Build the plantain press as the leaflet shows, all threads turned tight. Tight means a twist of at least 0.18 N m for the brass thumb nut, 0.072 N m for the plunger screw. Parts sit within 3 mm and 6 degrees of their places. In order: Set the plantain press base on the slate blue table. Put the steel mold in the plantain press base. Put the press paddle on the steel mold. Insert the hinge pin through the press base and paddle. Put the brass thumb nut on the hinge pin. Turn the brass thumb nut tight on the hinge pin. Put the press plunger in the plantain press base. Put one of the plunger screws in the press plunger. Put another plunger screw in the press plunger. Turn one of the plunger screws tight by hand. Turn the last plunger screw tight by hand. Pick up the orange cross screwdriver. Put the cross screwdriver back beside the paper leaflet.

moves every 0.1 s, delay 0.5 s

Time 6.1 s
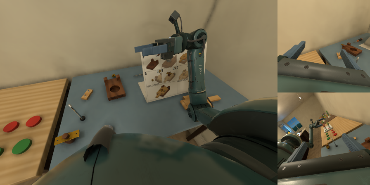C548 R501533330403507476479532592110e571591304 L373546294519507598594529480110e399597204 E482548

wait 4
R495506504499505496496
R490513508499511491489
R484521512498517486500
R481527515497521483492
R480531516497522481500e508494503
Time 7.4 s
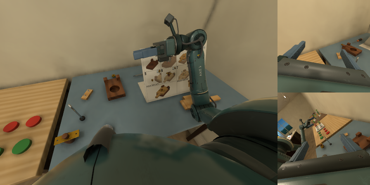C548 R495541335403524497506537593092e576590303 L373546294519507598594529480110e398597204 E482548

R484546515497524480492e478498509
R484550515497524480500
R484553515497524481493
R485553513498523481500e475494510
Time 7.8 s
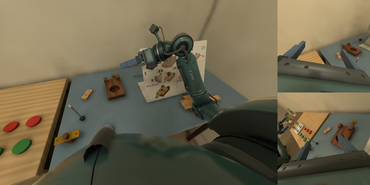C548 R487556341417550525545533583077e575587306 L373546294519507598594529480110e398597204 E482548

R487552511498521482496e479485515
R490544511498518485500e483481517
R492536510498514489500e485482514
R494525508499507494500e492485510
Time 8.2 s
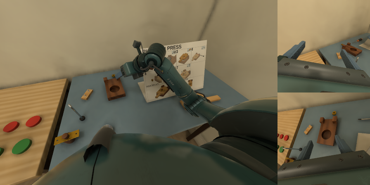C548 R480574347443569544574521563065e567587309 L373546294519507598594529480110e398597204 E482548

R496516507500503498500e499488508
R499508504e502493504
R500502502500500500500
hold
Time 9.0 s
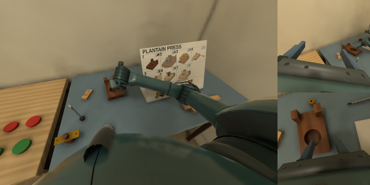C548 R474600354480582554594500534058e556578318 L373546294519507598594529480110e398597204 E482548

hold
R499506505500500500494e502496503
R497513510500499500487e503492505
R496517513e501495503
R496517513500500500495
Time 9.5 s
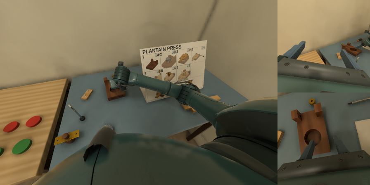C548 R474600354480582554594500534058e556577318 L373547294519507598594529480110e399597204 E482548

R496515511
R497511507
R499506503
R499502501
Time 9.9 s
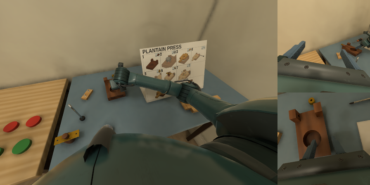C548 R473604357480582554594500535045e557576319 L373546294519507598594529480110e398597204 E482548

hold
R500500500500500500460
R501500500500500500460
R501500500500500500460
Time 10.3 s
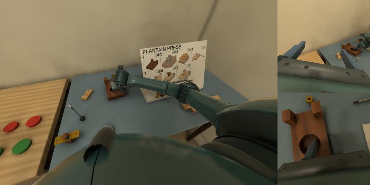C548 R472609361480582554594500534042e556576319 L373546294519507598594529480110e399597204 E482548

hold
hold
hold
hold
hold
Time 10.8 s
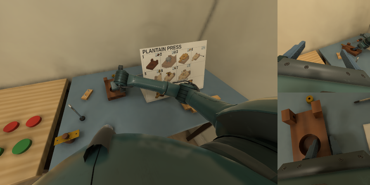C548 R472610361480582554594500534028e556576318 L373546294519507598594529480110e399597204 E482548

R499489498
R499479492499499500500
R494480472500496501500
R490489450500493501500e499499501
R488496439500492500500e496498502
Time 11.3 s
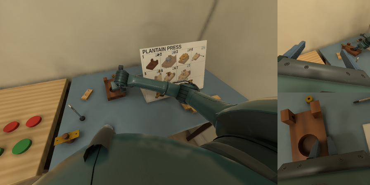C548 R472610361480582554594500534022e556576318 L373546294519507598594529480110e398597204 E482548

R488498441500492501500e493491505
R490505452500494501500e493495502
R493511466500495501500e494497501
R496514481e497498501
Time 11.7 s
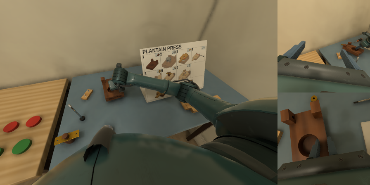C548 R470604350478582552592500539022e555575319 L373546294519507598594529480110e398597204 E482548

R499513493e501497502
R500507499
R500503501500500501520
R500500501500500500500
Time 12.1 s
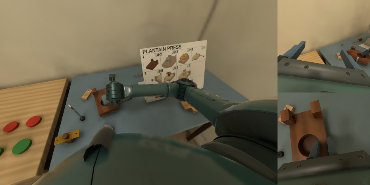C548 R466605331474583550588500547022e553573320 L373546294519507598594529480110e398597204 E482548

R500500500
hold
hold
hold
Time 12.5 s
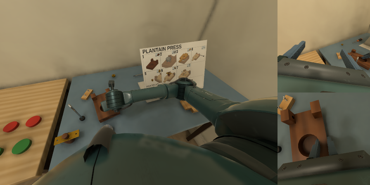C548 R465609328472582549587500549022e552572321 L373546294519507598594529480110e398597204 E482548

hold
hold
R503491495
R506481489500498500508
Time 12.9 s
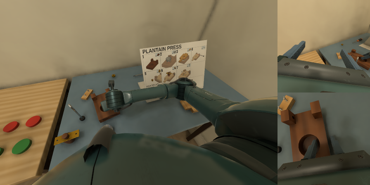C548 R465609328472582549587500549042e552572321 L373546294519507598594529480110e398597204 E482548

R507474479500490500500
R507474470500482500516
R506481466500474500500
R503491465500470500514
R502496466500468500500
R502496465500467501514
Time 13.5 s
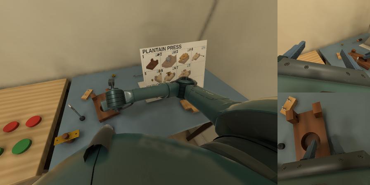C548 R467604325471582549586500551049e553571321 L373546294519507598594529480110e398597204 E482548

R503495464500467501500
R503496464500468500511e514488503
R503497467500470500500
R502498471499473500500
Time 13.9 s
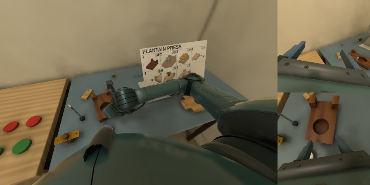C548 R469598310455582535561500579073e559568323 L373546294519507598594529480110e398597204 E482548

R498504480499482500500
R494509490500492500500
R495508496500497500500
R498503499500499500503
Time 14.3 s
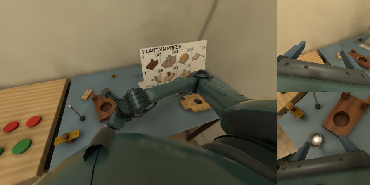C548 R470596296444582511518500598092e566564324 L373546294519507598594529480110e398597204 E482548

hold
hold
hold
hold
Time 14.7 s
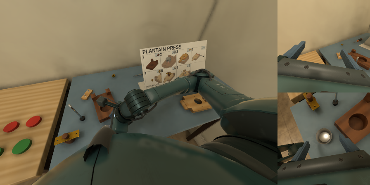C548 R469598288443582498496500600092e566564324 L373547294519507598594529480110e399597204 E482548

hold
R496506500500500500493
R491513500500500500486
R488517499
R488518499500501500492
R490515499
R492511500500500500500
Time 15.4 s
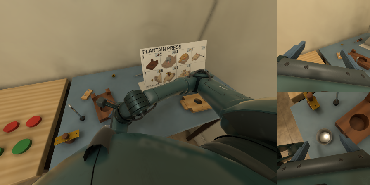C548 R468598288443582498496500600095e566564324 L373547294519507598594529480110e399597204 E482548

R496506500
R499502500
hold
R500500500500500500480
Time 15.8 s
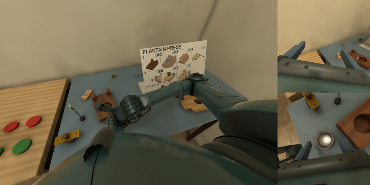C548 R464605288443582498496500600079e562568322 L373547294519507598594529480110e399597204 E482548

hold
hold
hold
hold
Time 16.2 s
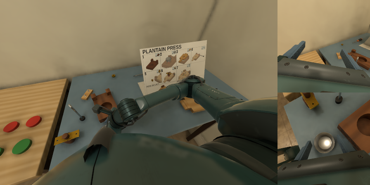C548 R462608288443582498496500600078e561570322 L373547294519507598594529480110e399597204 E482548

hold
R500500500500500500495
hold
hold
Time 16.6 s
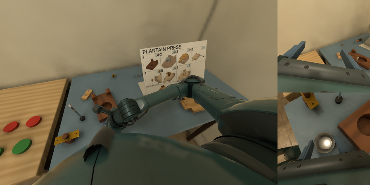C548 R462608288443582498496500600063e561570322 L373547294519507598594529480110e399597204 E482548

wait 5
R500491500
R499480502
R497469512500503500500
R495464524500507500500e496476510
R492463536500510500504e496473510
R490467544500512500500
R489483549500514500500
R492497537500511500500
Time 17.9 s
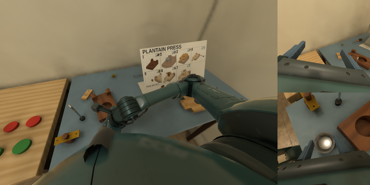C548 R462604288443582498496500600063e560568323 L373547294519507598594529480110e399597204 E482548

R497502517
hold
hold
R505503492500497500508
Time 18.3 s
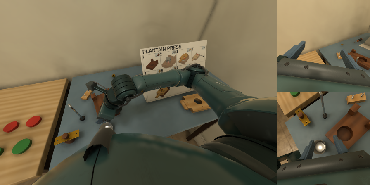C548 R458588305443582507512500599058e559557327 L373546294519507598594529480110e398597204 E482548

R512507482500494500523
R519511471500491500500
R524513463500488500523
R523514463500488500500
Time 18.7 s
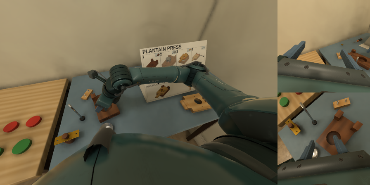C548 R457588312444582511519500598058e559557327 L373546294519507598594529480110e398597204 E482548

R518513469500490500508
R508514480500493500500
R500513491
R497508497
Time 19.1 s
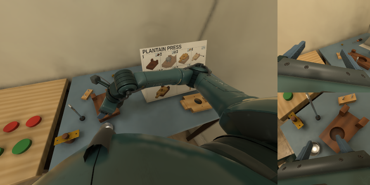C548 R463591303443582505509500600082e565560325 L373546294519507598594529480110e398597204 E482548

hold
hold
hold
hold
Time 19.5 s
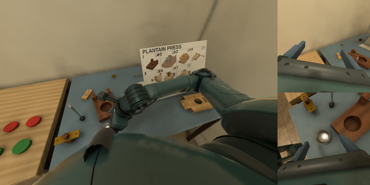C548 R469596292442582498497500600094e568563324 L373546294519507598594529480110e398597204 E482548

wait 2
R495506499500500500494
R491513498500500500487
R488517498
R488518499500499500494
R489515499e491505499
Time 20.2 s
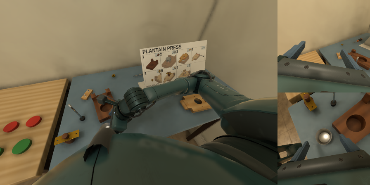C548 R468598291443582498496500600094e567565323 L373546294519507598594529480110e398597204 E482548

R493511499500500500500
R496505500
hold
R500500500
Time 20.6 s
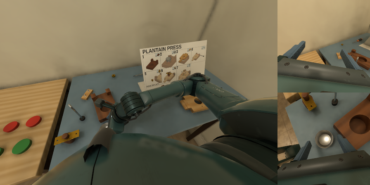C548 R464604291443582498496500600078e564567322 L373546294519507598594529480110e398597204 E482548

R500500500500500500479
hold
hold
hold
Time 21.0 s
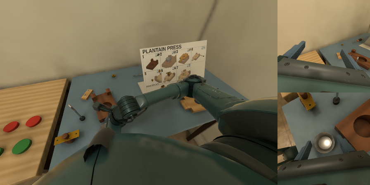C548 R461608291443582498496500600078e561569322 L373546294519507598594529480110e398597204 E482548

hold
hold
hold
hold
R500488500
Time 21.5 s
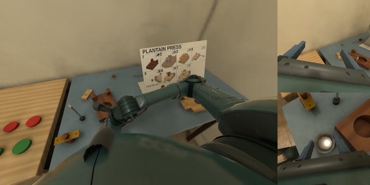C548 R461608291443582498496500600063e561569322 L373546294519507598594529480110e398597204 E482548

R499475503500501500500
R496462518500505500500
R492458534500510500500
R489463549500515500500
R488477555500517500500
R489496553500516500500
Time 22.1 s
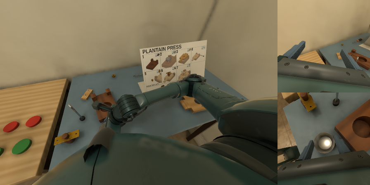C548 R461604291443582498496500600063e561569322 L373546294519507598594529480110e398597204 E482548

R491512542501513500500e498501500
R494519526501508500500
R498517512
R500511503500501500500
